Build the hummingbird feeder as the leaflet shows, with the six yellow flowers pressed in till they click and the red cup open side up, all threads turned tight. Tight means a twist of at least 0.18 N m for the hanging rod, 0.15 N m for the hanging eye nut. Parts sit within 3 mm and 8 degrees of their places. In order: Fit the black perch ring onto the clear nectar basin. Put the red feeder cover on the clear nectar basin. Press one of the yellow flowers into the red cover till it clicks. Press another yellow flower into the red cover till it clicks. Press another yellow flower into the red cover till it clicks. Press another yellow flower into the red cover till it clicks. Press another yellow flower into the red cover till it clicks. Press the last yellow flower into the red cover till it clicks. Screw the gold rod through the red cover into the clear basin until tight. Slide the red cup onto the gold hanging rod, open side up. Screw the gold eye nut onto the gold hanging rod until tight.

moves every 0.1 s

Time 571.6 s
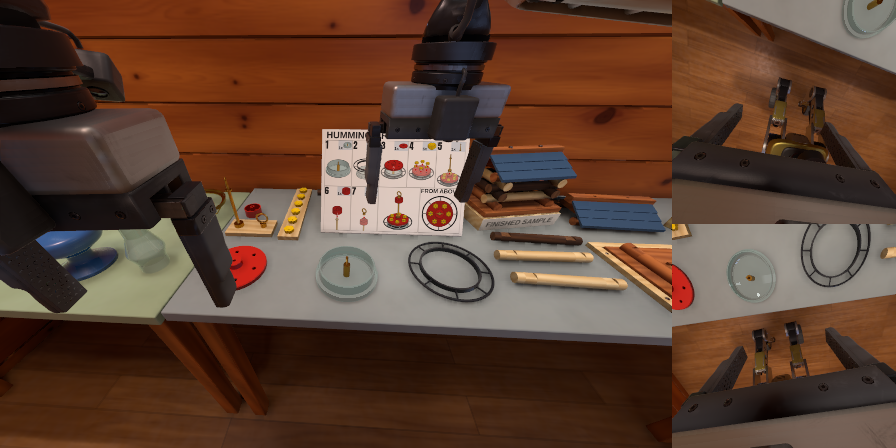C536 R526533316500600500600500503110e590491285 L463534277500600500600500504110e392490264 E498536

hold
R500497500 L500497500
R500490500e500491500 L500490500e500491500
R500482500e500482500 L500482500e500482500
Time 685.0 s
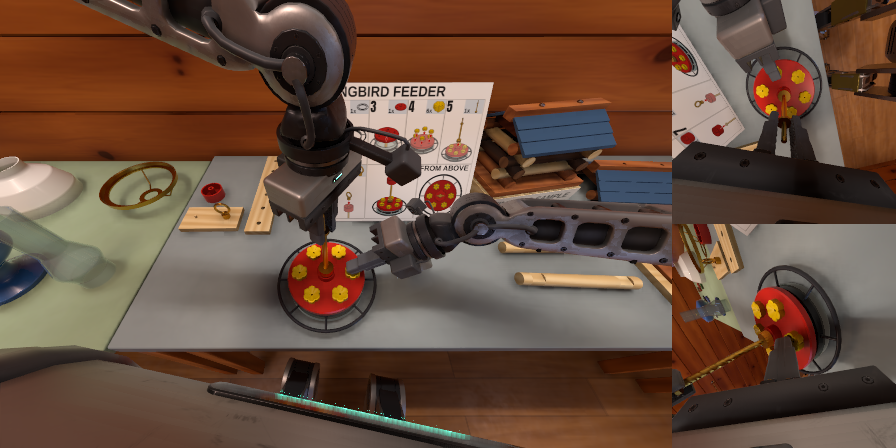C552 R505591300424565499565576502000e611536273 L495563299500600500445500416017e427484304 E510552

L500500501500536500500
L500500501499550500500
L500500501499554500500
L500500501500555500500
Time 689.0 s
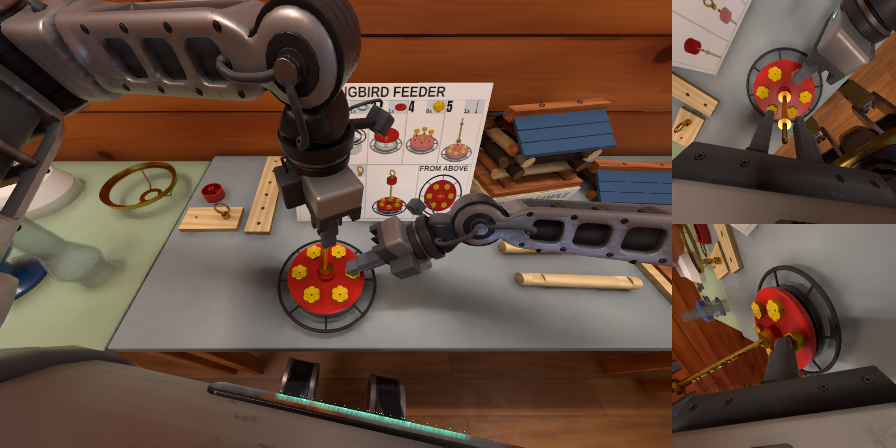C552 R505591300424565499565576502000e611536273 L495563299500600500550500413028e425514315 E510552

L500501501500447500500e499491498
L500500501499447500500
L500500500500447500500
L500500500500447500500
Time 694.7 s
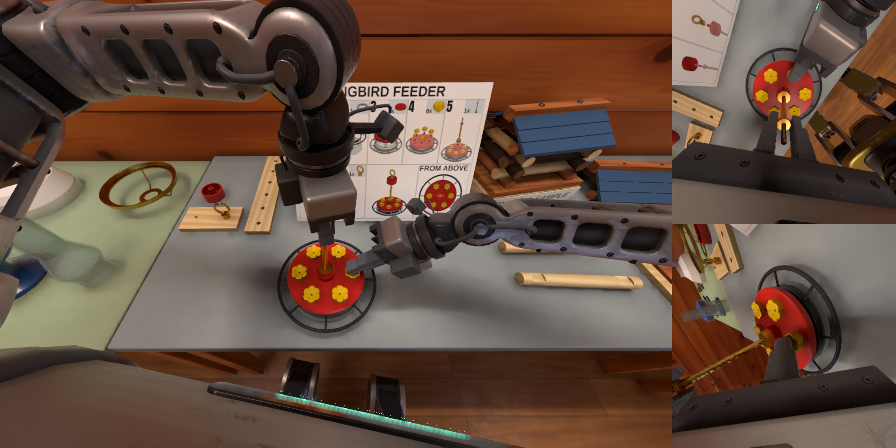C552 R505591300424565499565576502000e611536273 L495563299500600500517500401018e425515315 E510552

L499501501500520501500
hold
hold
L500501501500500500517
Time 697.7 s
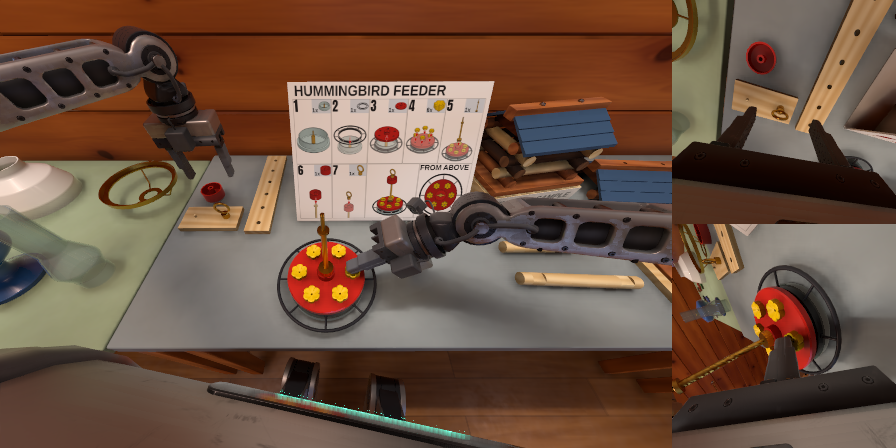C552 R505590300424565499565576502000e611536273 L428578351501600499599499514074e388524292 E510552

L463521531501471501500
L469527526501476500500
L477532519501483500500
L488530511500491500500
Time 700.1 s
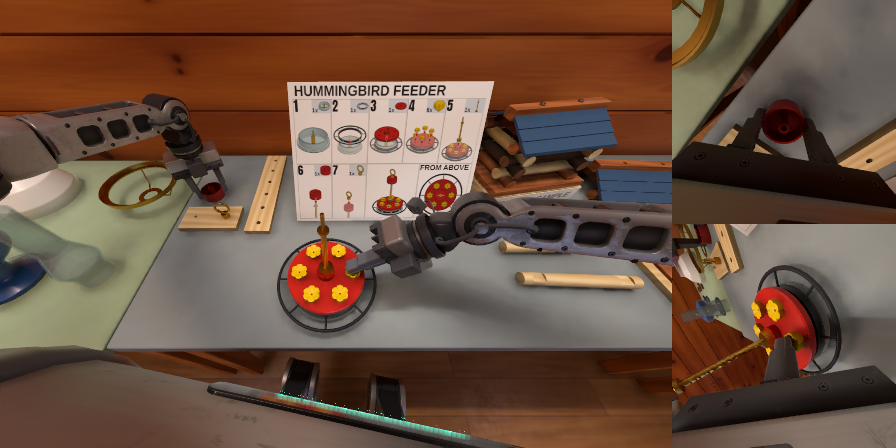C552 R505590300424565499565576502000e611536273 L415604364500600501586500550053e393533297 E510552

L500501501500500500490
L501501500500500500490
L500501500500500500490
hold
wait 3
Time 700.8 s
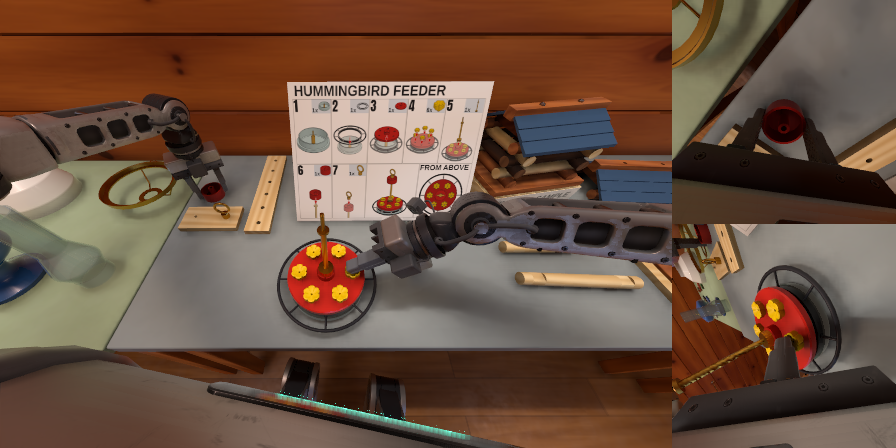C552 R505590300424565499565576502000e611536273 L415604364500600501586500550053e393533297 E510552

L500490500
L502479499
L511470493
L520468485499500500500
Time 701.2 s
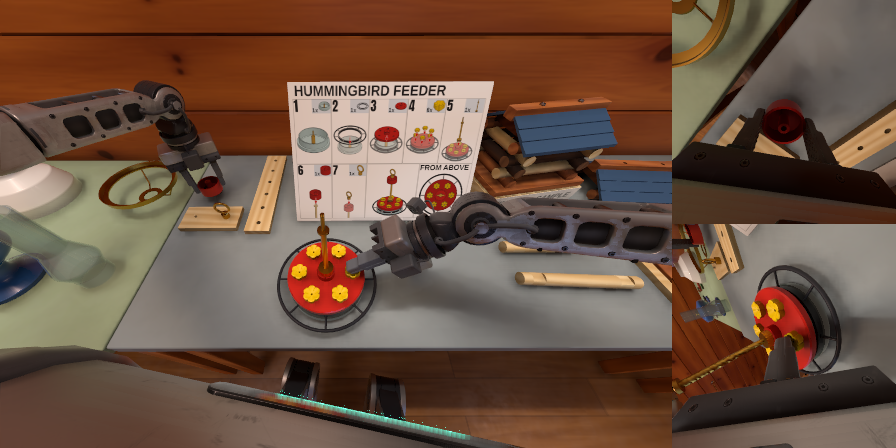C552 R505590300424565499565576502000e611536273 L417597363500600501586500550053e392530296 E510552

L528469477e492485493
L534473473
L537475470
L538476470
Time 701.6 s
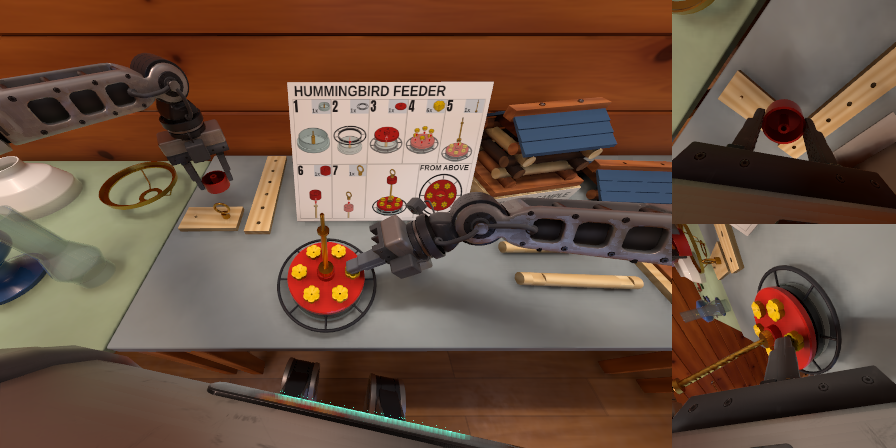C552 R505590300424565499565576502000e611536273 L430584352499600501586500550053e389525293 E510552

L537476470
L537476471
L538475471
L538475471
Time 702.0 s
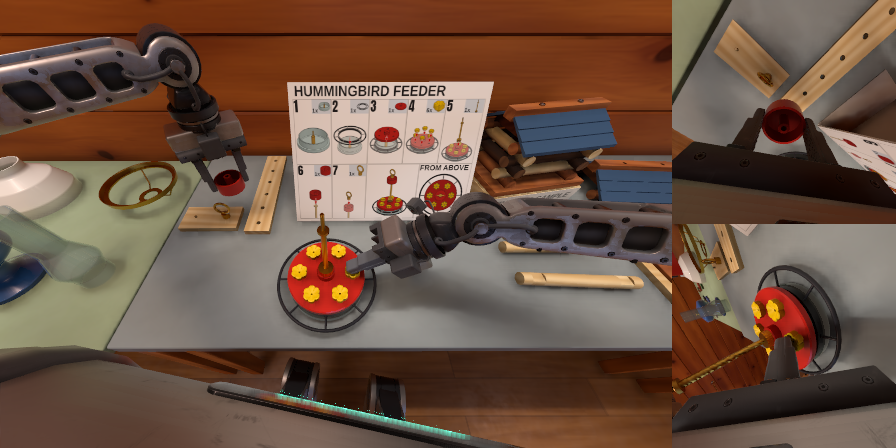C552 R505590300424565499565576502000e611536273 L444575341499600501586500551053e390522294 E510552

L538475471
L537476471
L537476470e518485515
L537476470
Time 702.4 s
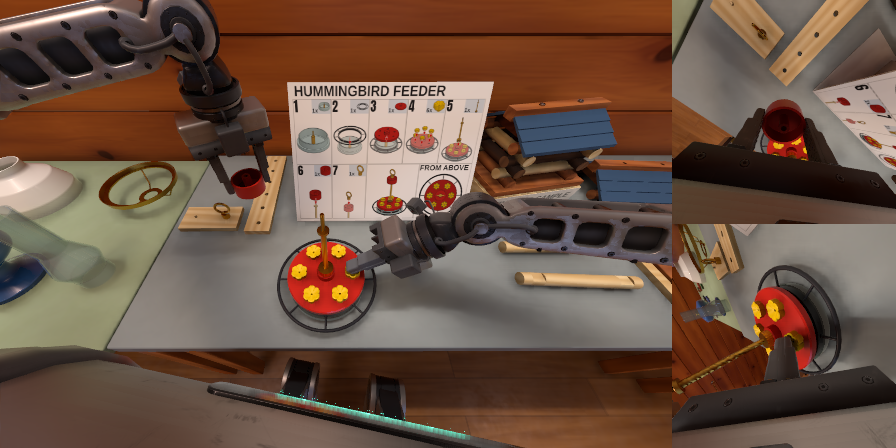C552 R505591300424565499565576502000e611536273 L462563326499600500586500550053e396518300 E510552

L537475471
L537475472
L535476472
L532479474
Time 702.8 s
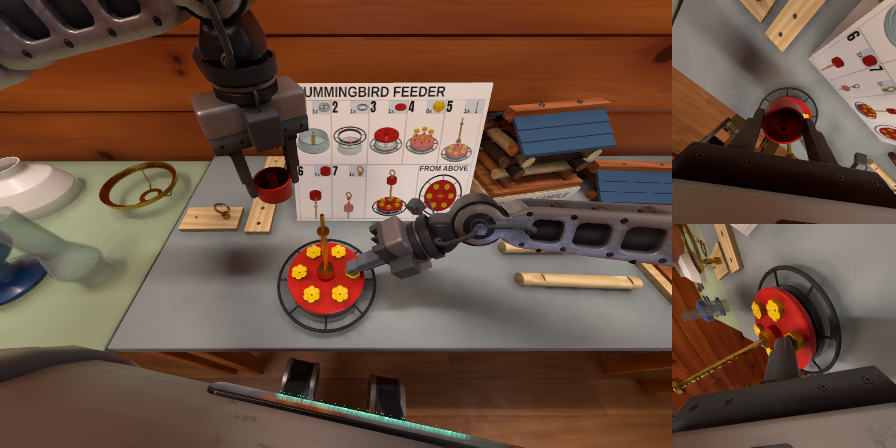C552 R505591300424565499565576502000e611536273 L478552313499600500586500550053e408511307 E510552

L525484480
L518489487
L509494494
hold
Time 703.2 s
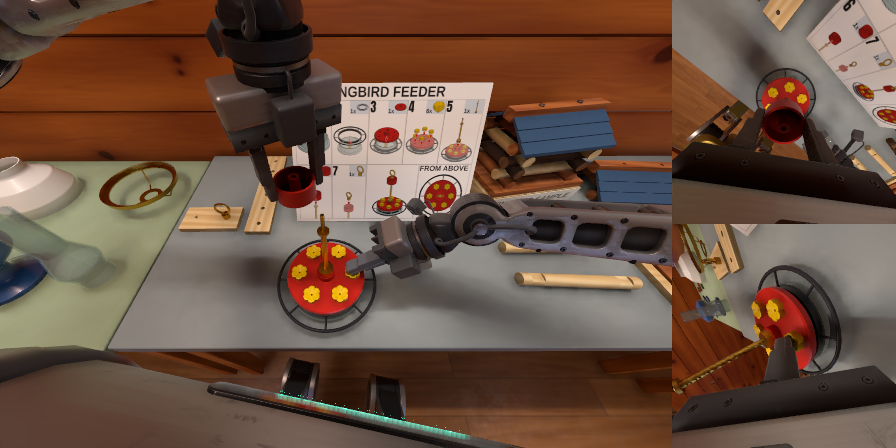C552 R505591300424565499565576502000e611536273 L486547307499600500586500550053e416507311 E510552

hold
hold
hold
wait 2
L507501495e506495501
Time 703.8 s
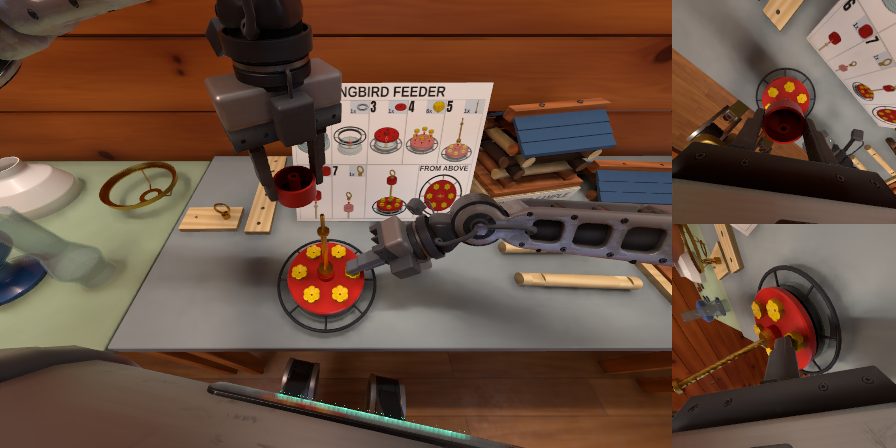C552 R505591300424565499565576502000e611536273 L486547307500600500586500551053e416507310 E510552

L514502489
L518502486
L517502486
L513504490
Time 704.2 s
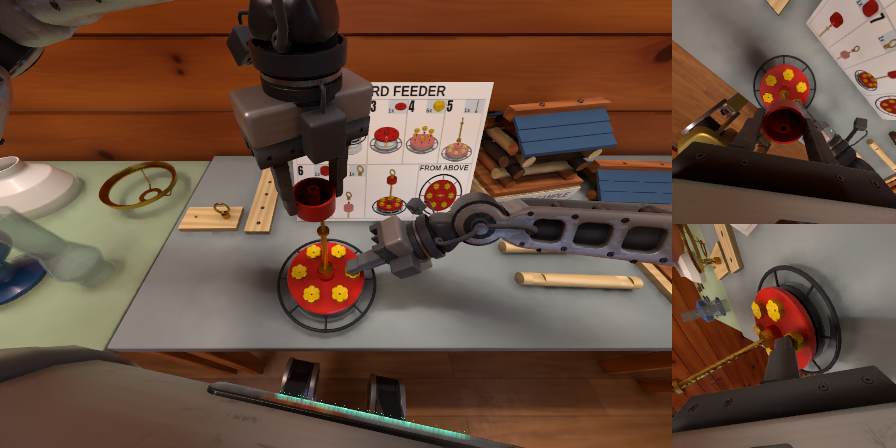C552 R505591300424565499565576502000e611536273 L492548301499600500586500551053e422504312 E510552

L508506494
L503508498
L501509499
L500511500
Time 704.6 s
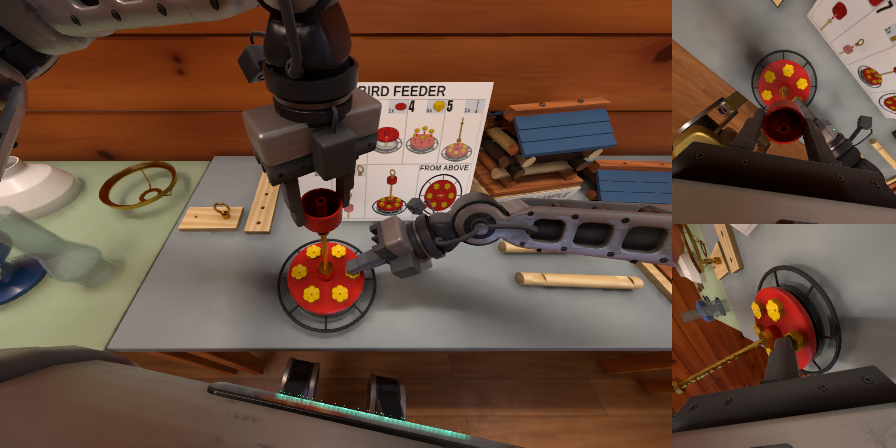C552 R505591300424565499565576502000e611536273 L495551299500600500586500550053e425505313 E510552

L500513501
L500515501
L500515501
L500513501
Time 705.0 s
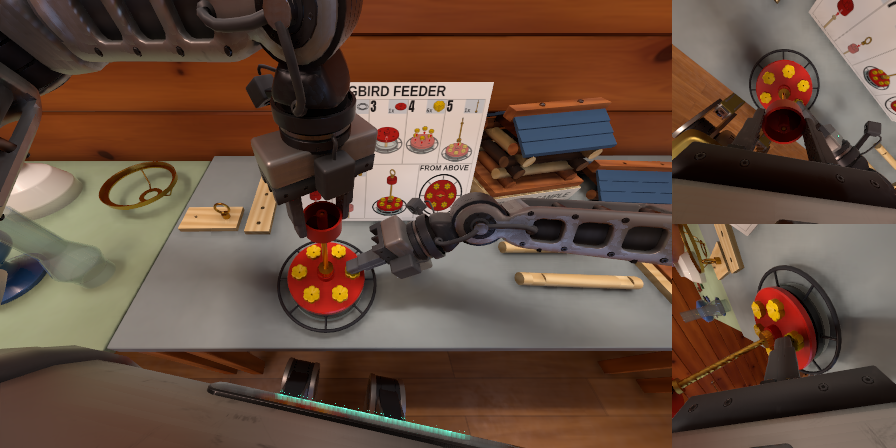C552 R505591300424565499565576502000e611536273 L495557300500600500586500550053e424508314 E510552

L500509501
L500505501
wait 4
L500503501
L501502501500500500513
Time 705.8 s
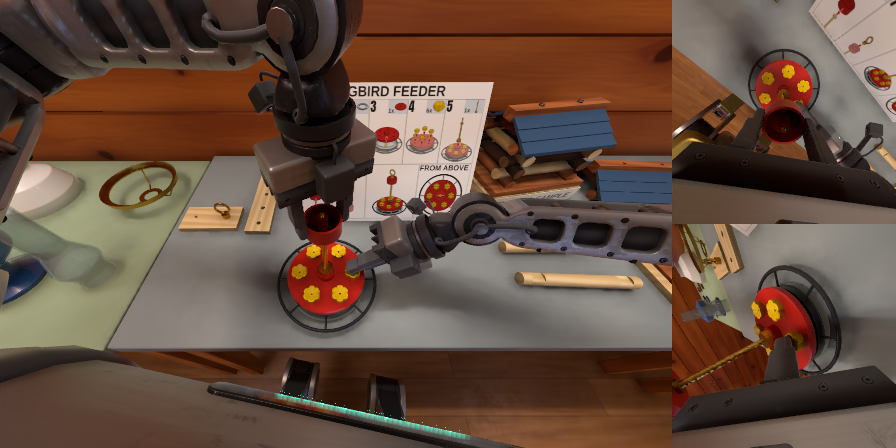C552 R505591300424565499565576502000e611536273 L495558300500600500586500551053e425509314 E510552

hold
hold
hold
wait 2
L500489501
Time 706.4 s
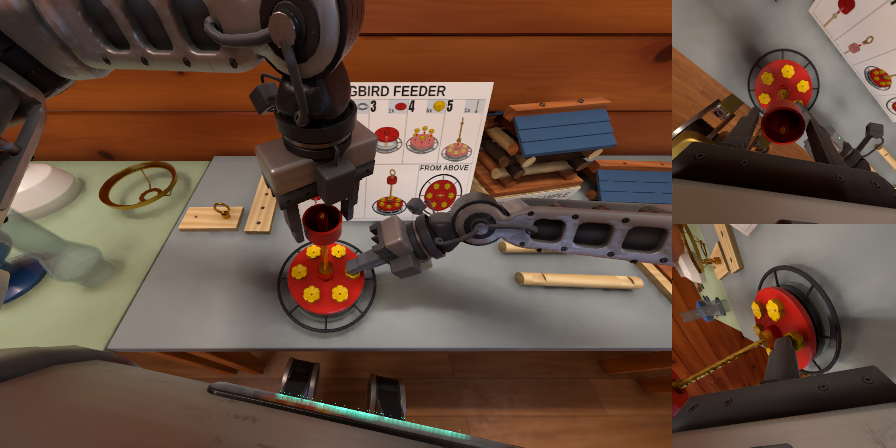C552 R505591300424565499565576502000e611536273 L495558300500600500586500550066e425509314 E510552

L500477501
L498468502
L493468504499499500500e493483493
L482485512499492500500
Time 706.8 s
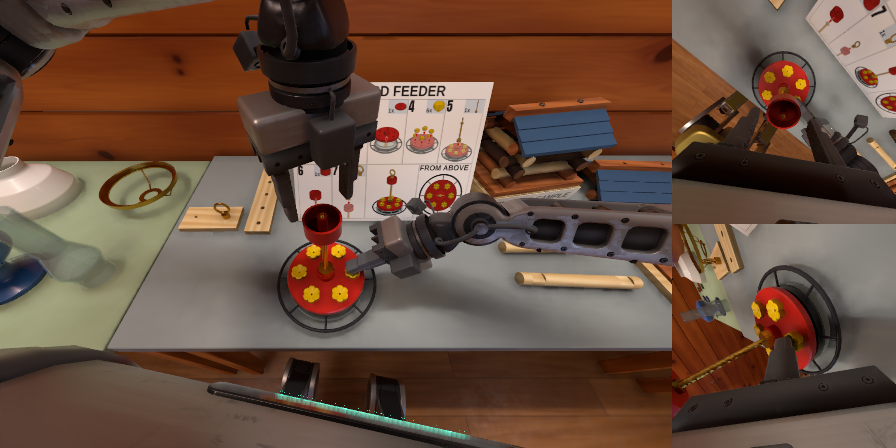C552 R505591300424565499565576502000e611536273 L494546300500600500586500551066e424503313 E510552

L471505520500485500464
L463518525500482500500
L460522526500481500500
L460524526500481500500
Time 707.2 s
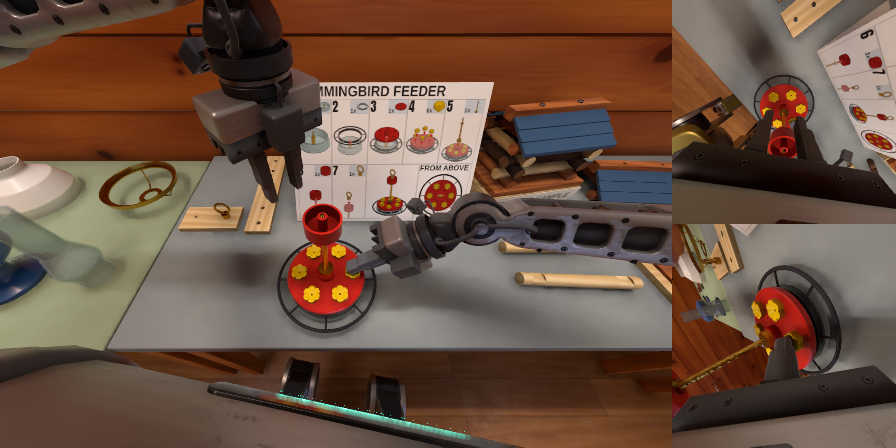C552 R505591300424565499565576502000e611536273 L481550308500600500574500568030e408509307 E510552

L460524527500482500500
L460524527500482500500
L460524527500482501500e471512478
L460523526500481501500
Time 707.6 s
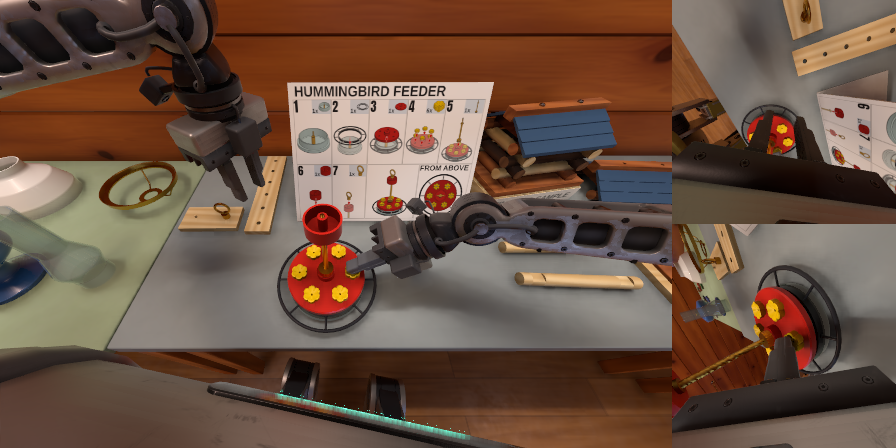C552 R505591300424565499565576502000e611536273 L462562321500600499549500587030e394516298 E510552

L460523526501481501500
L460524527501482500500
L460524527500482500500
L460524526500481500500
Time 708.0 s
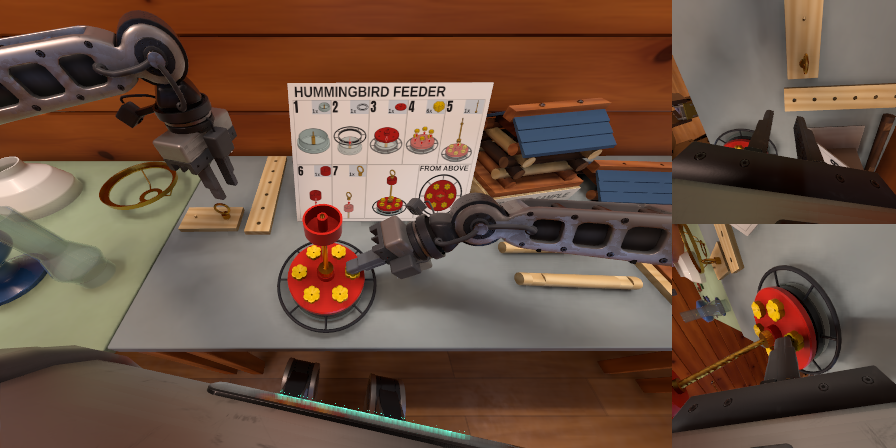C552 R505591300424565499565576502000e611536273 L447571331500600500527500596030e386521290 E510552

L462524525500482501500
L470528520500486501500
L479532514501491500500
L489530508501495500500
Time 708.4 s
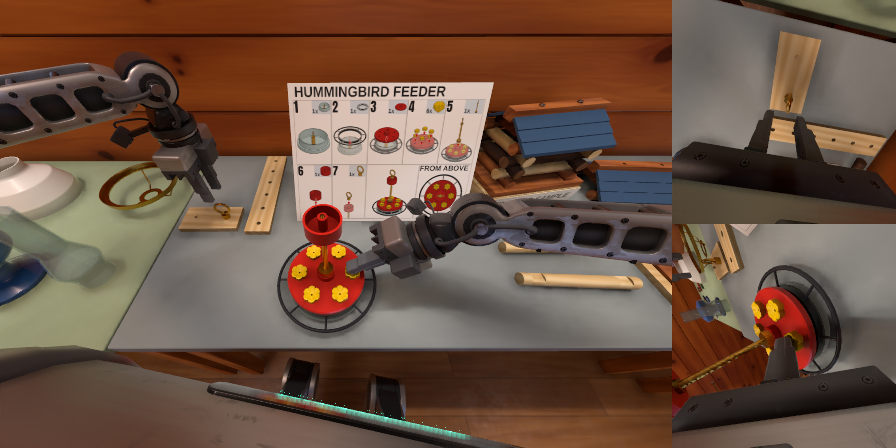C552 R505591300424565499565576502000e611536273 L431584341500600499502501600030e384525287 E510552

L497523503
L501513501
hold
hold
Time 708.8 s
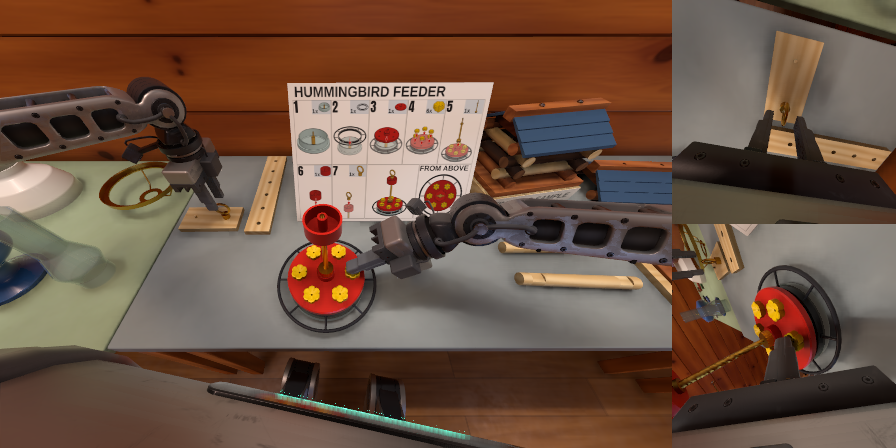C552 R505591300424565499565576502000e611536273 L431590341500600500501500600030e384527287 E510552

hold
L500500500
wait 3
L501509502e502499503
L501518504
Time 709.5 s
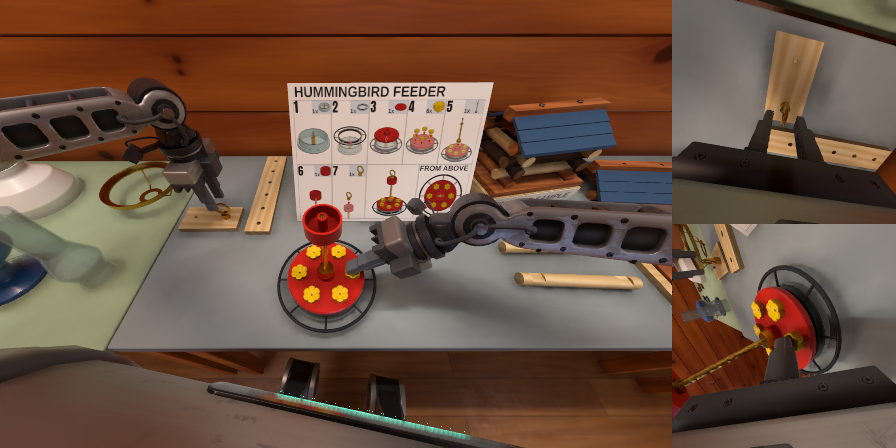C552 R505591300424565499565576502000e611536273 L431591342500600500501500600030e384527287 E510552

L501522504499499500500
L500519501
L501511500500500500500
L500504500
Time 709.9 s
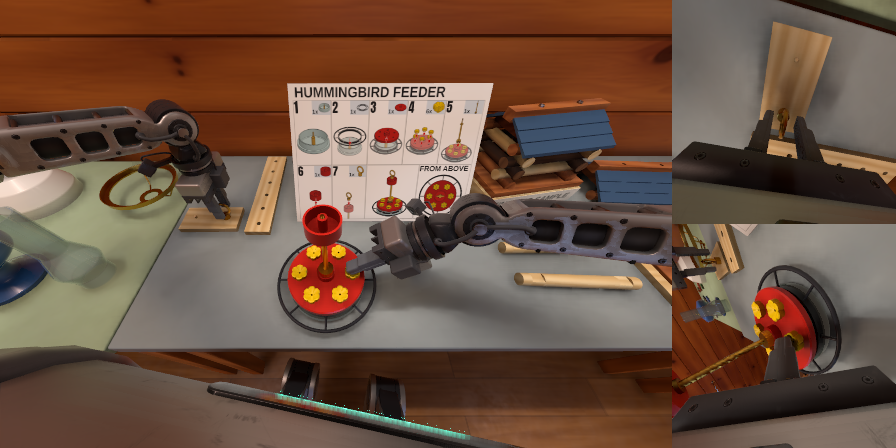C552 R505591300424565499565576502000e611537273 L431599342500600499500501600030e385529289 E510552

hold
L500500501500500500470
hold
hold
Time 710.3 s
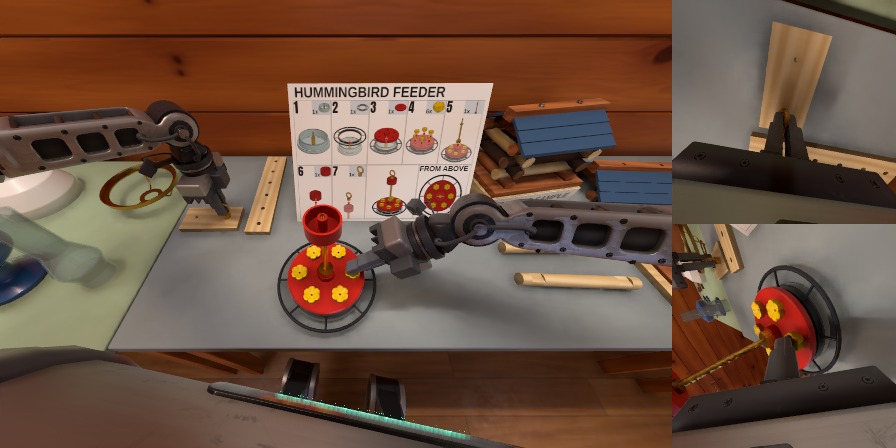C552 R505591300424565499565576502000e611537273 L431599342500600499500501600005e385529289 E510552

hold
hold
hold
L500490500
L501478500
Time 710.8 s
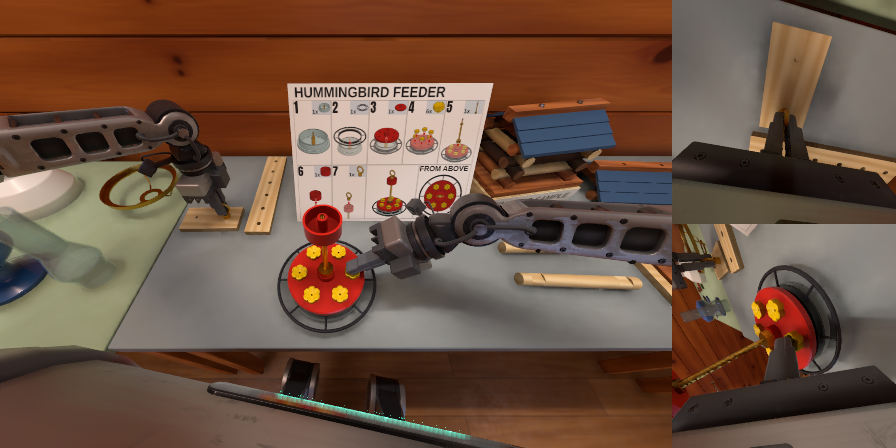C552 R505591300424565499565576502000e611537273 L431598342500600500500500600005e385528289 E510552

L507467496500498500500
L515462490500495500500
L526464483500491500500
L535468477499487500500
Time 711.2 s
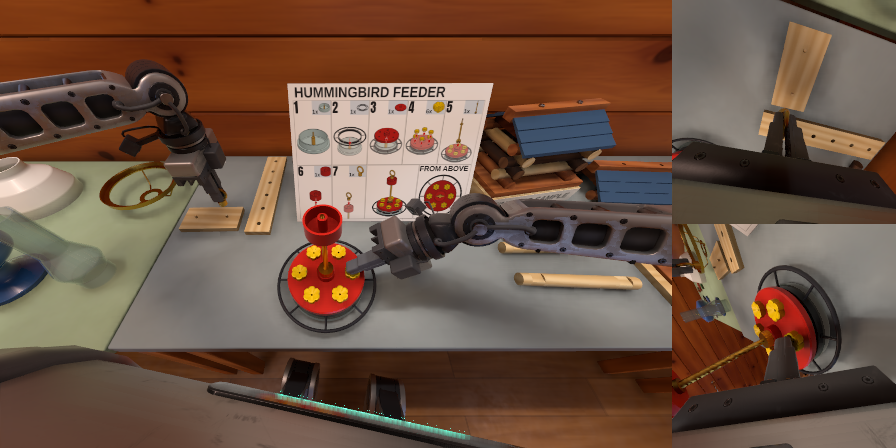C552 R505591300424565499565576502000e611537273 L435584339500600500495500600005e385525288 E510552

L540470474499486500500e510488512
L541471473499486500500e513486515
L541472473500486500500
L541472473500486500500
